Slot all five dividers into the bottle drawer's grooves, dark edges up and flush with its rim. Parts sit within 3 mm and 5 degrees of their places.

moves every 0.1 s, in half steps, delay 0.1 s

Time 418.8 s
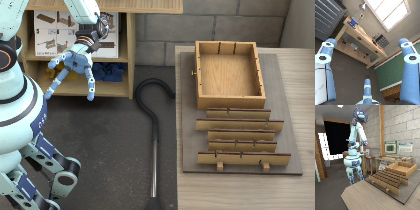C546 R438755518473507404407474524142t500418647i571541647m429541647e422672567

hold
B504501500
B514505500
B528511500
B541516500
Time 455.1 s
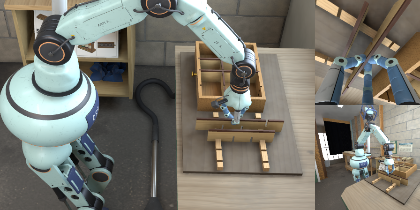C546 R571826554500600500501500600001t500489644i505505642m495505642e506707560

hold
R500486500
R500470500
R498450499
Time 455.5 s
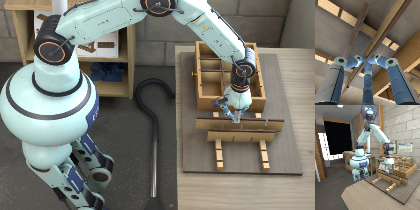C546 R571824554500600500501500600001t500489644i505505642m495505642e505706560

R501434503500502500500
R505422525500508500500
R511422551500518500500
R513448577498538499500
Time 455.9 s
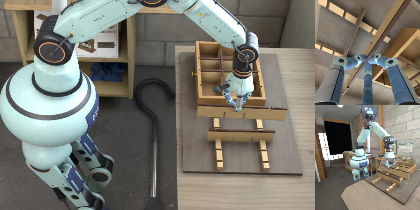C546 R571810557500600500505500600001t500489644i505505642m495505642e501699562

R516478593498556499500
R519494596500566500500
R517500591500570500500
R516500588498572499500
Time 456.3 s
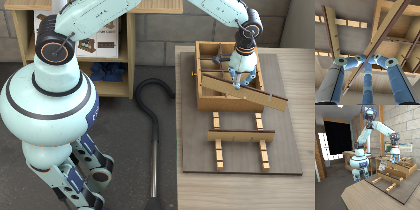C546 R575805577500600499546501589001t500489644i505505642m495505642e500698571

R514500584498572499500
R516500585498572499500
R516502585498572499500
R516502588500572500500
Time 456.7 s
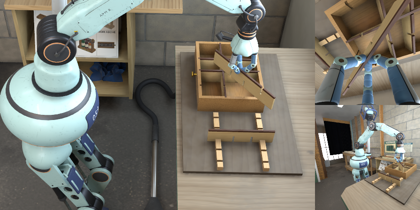C546 R578805595499600497585503553001t500489644i505505642m495505642e503702580

R516502588500568500500
R516504585500558500500
R514508576501544498500
R509514555501528498500
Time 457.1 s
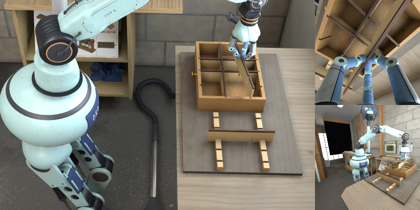C546 R581806614497600497600503509001t500489644i505505642m495505642e506711590

R505516532500516500500
R503510515
hold
hold
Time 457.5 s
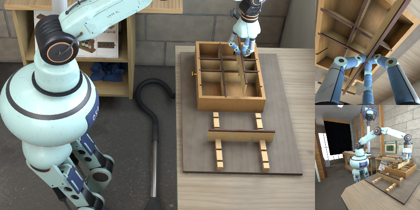C546 R582808620496600497600503499001t500489644i505505642m495505642e508716595

hold
hold
R500506500501502494500
R498510499502504492500
R498510499501502494500
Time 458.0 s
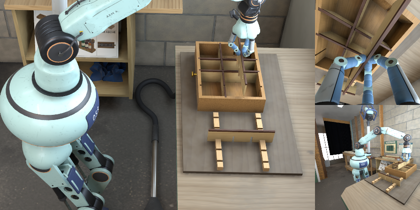C546 R582809620499600498600501498001t500489644i505505642m495505642e507715594

R500510500
R500514500
R500518500
R500526500
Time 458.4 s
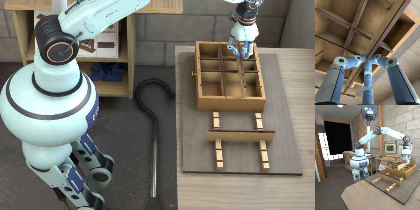C546 R582812620501600498600499497001t500489644i505505642m495505642e507714594

R500534500
R500542500
R499542502
R499536502
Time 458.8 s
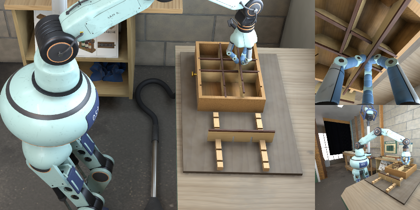C546 R582820620501600498600499497001t500489644i505505642m495505642e509718595

R500530500
R500520500
R500510500
R500504500
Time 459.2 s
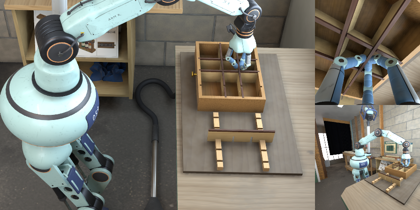C546 R582825620501600498600499497001t500489644i505505642m495505642e510721595

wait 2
Rt500515492i484490488m516490488
Rt500500501i499500500m501500500
Rt500499500i501500500m499500500
hold
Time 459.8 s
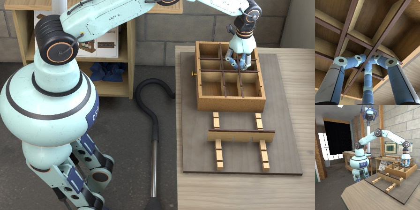C546 R582825620501600498600499497002t500488645i506505643m495505643e510722595

R500502500i499499499m501499499
hold
Rt500502499
R500494500t500497500i503501500m497501500
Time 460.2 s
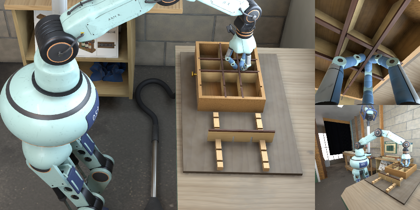C546 R582825620501600498600499497005t500486645i507506643m494506643e510722595

R500480500t500496500
R498464492500506500500t500496499
R496454469502520501500t500499499i503501500m496502500
R498456440502536501500t500498501i505502502m494503502
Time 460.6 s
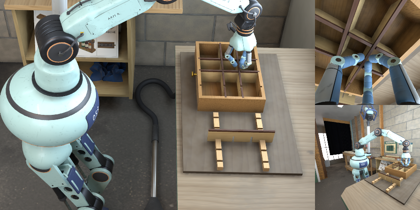C546 R582821620501600498600499495011t500483644i510507643m491507643e509719595

R498472410500550500500t500497502i506503503m493503503
R495490391500560500500t500497502i506503503m494502503
R492498383502562501500m496501502
R494498384502562501500t500499501i503501501m497501501
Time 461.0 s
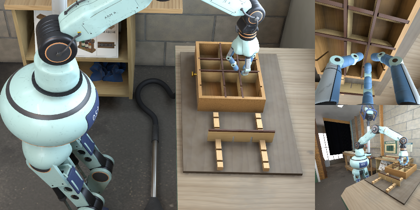C546 R581815602500600499592499462022t500480646i515509646m485510646e507711585

R494500384500562500500t500499501
R494500384500562500500
R494500384500564500500
R493500385500562500500
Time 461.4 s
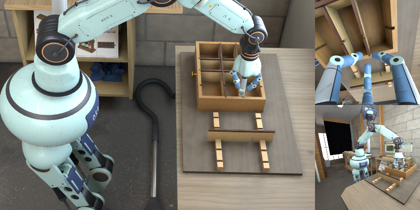C546 R580815577500600500565500424026t500479647i518510646m482511647e506707572

R493502385500562500500
R495502391500558500500
R495506402498552499500
R496510423498542499500
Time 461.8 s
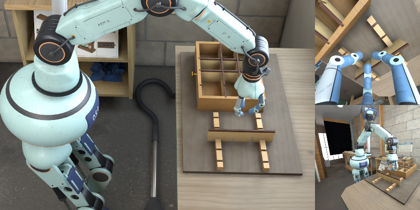C546 R579815552500600501524501403026t500479647i518510646m482511647e506707560

R496514448500530500500
R497514471500518500500
R499508488
R501502498498502499500
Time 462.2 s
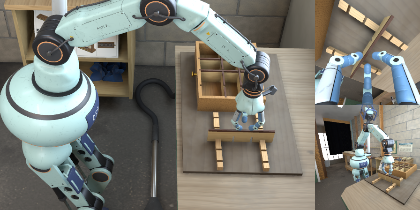C546 R578818540500600501500501400026t500479647i518510646m482511647e506709554

hold
R500500500
R500504500
R501514503497500501500
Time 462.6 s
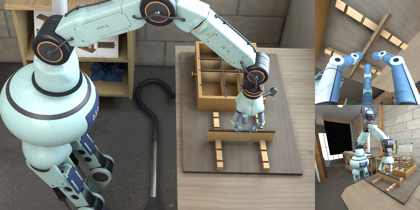C546 R578818540500600500499500400026t500479647i518510646m482511647e506709554

R501526503t500503499i498499499m502498499
R501530503t500510496i489494495m511493495
R500526500t500505500i496498500m504497500
R500520500t500503501m502499501
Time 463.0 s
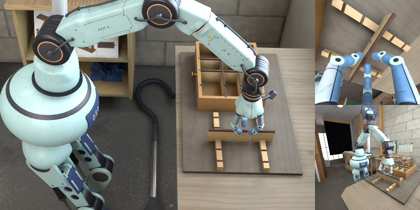C546 R578823540500600499499499400020t500482646i515509645m484509645e508712554

R500510500t500500502i501500503m500500503
Rt500509496i489493494m511494494
Rt500501500i499499500m501499500
R500500500t500508496i492495495m509495495
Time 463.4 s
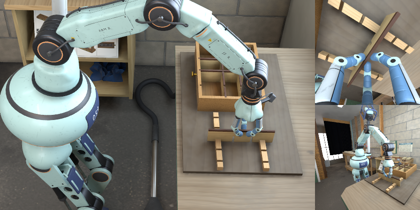C546 R578825540500600499499499400011t500487646i511507646m489507646e508713554

Rt500519489i482488486m519488486
Rt500530479i470481471m530481471
Rt500530478i471481472m528481472
Rt500529479i471482472m528481471
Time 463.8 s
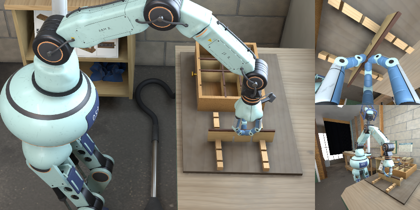C546 R578826540500600499499499400002t500489645i506505643m495505643e508713554

Rt500528480m528481472
hold
hold
R500486500
R500468500
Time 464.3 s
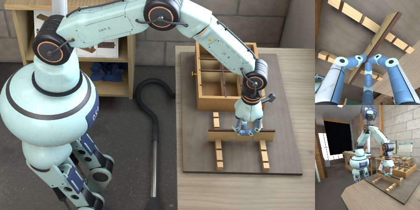C546 R578826540500600499499499400001t500490644i505505642m495505643e508713554

R500444500
R501428507
R496420537
R494426571
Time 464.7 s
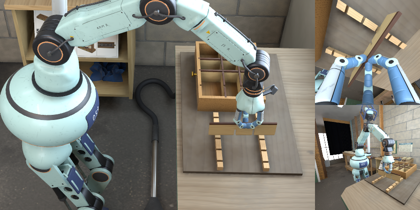C546 R578815541500600499499499400001t500490644i506505642m495506643e505707555

R490454604
R491482622501500503500
R490498629503500504500
R489502630504500502500
